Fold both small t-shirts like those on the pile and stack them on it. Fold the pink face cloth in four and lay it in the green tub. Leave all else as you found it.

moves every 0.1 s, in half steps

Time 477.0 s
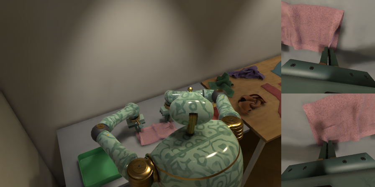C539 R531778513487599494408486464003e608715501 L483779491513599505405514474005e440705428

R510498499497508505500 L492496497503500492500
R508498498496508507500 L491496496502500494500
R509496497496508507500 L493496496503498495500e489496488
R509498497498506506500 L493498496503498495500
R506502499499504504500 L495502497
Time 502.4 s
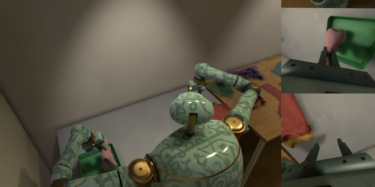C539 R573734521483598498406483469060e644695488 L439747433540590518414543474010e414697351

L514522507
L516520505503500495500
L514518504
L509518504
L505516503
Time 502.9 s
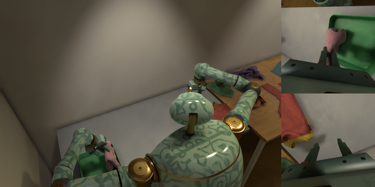C539 R573734521483598498406483469060e644695488 L442753435543588519415547474010e414698352

L500516500
L493514496
L487512491
L482510491
L481508490
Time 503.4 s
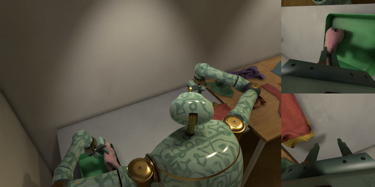C539 R573734521483598498406483469060e644695488 L440757434543588519415547474010e414699351

L479508489
L477510487
L477514487
L479514489
L486508493
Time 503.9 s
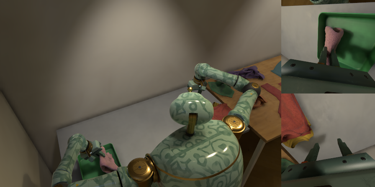C539 R573734521483598497406483469060e644695488 L434760431543588519415547474010e415700349

L495502497
hold
hold
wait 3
L491506496
L479512491
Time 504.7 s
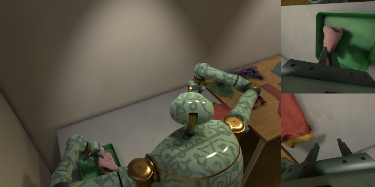C539 R573734521483598497406483469060e644695488 L432761430543588519415547474010e415700348

L475518486
L475520486
L477522487
L478522490
L479522489499500502500
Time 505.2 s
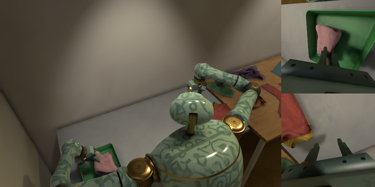C539 R573734521483598498406483469060e644695488 L426767427543588519416547474010e415701347

L481522490
L482524491499500502500
L484526492499500502500
L484524492499500502500
L486522493499500502500
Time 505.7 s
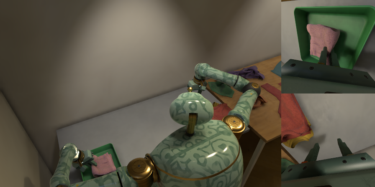C539 R573734521483598497406483469060e644695488 L421773425542589518415545474010e415702348

L490520493499500502500
L492518495501500503500
L493516496
L495512497499500502500
L498506499
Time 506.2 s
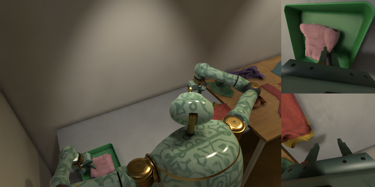C539 R573734521483598498406483469060e644695488 L419778424540590517414544474010e415703349

hold
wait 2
L500500500500500500510
hold
L500498500
hold
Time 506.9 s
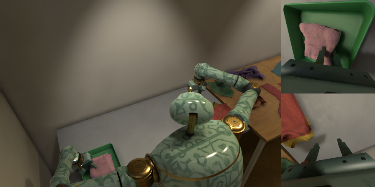C539 R573734521483598497406483469060e644695488 L419778424540590517414543474020e415703349

L501496498500500500513
L501498498
hold
hold
L498496499
L497490498
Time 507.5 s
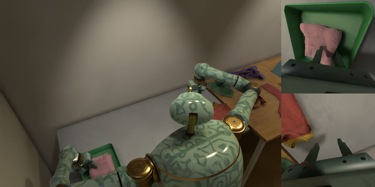C539 R573734521483598497406483469060e644695488 L419777424540590517414543474033e415703349

L495484497
L493482496
L493482496
L493482496
L493482496
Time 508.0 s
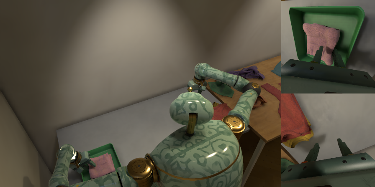C539 R573734521483598497406483469060e644695488 L417773423540590517414543474033e415702347

L493482496
L492484497
L493484496
L495482497502500497500
L497478498507502490500
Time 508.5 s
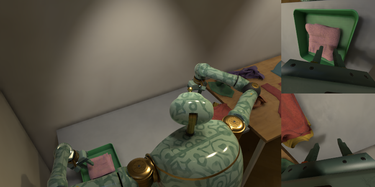C539 R573734521483598497406483469060e644695488 L415768423542589518415545474033e416701346

L498476499508504484500
L498476499509506482500
L498476499509506482500
L498474499509504482500
L499474497507504483500
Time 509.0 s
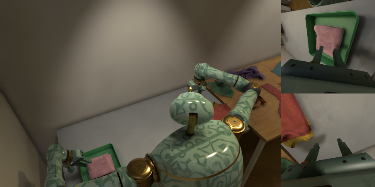C539 R573734521483598498406483469060e644695488 L415762422556580523422560482033e416701346

L499474497507506483500e496492509
L500480500507504486500
L500490500504502493500
hold
hold
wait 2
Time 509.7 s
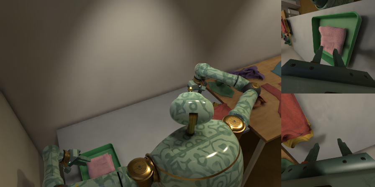C539 R573734521483598497406483469060e644695488 L414759422562574524426566486033e415700348

L502490501498498503506
L504480501497498505513
L506474502497498508500
L509474501497498508506
L511472502496498507500
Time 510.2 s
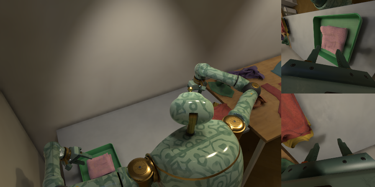C539 R573734521483598498406483469060e644695488 L416754423558578524424562483052e416699346

L512470503496498507507
L516466505496498507500
L517468504496498507506
L519466503496498507500
L521466504497498505507
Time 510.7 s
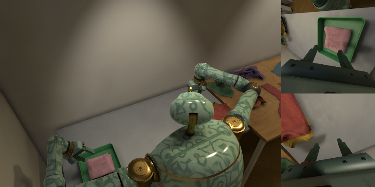C539 R573734521483598497406483469060e644695488 L419746424553582521420556479065e416698344

L521466504498498506500
L523466505497498508506
L524466504496498507500
L526466505496498507506
L527466503496498507500
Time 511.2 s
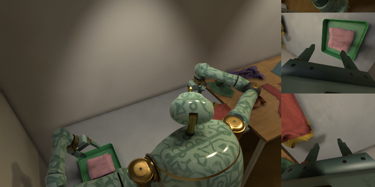C539 R573734521483598497406483469060e644695488 L425738425547586520417551476084e416697344

L527468503496498507507
L525470502497498505500
L524472504497498505506
L522472503497498508500
L522474503496498507507
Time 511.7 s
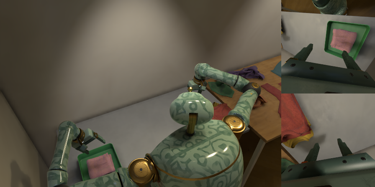C539 R573734521483598497406483469060e644695488 L432730426541590518415544472097e416695345

L521474502497498505500
L519476500497498505506
L516480498496498507500
L514482500497498508500
hold
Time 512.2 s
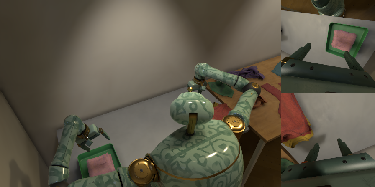C539 R573734521483598498406483469060e644695488 L436724426535593515413538469110e415693348

L503496499
hold
hold
hold
hold
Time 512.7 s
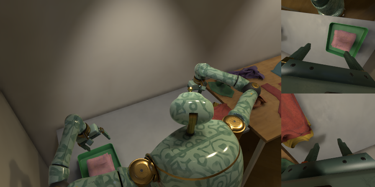C539 R573734521483598497406483469060e644695488 L436724426534593515412537469110e415693348

hold
hold
hold
hold
hold
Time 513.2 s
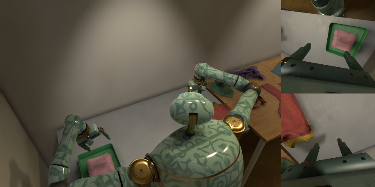C539 R573734521483598498406483469060e644695488 L436724426534593515412537469110e415693348

done
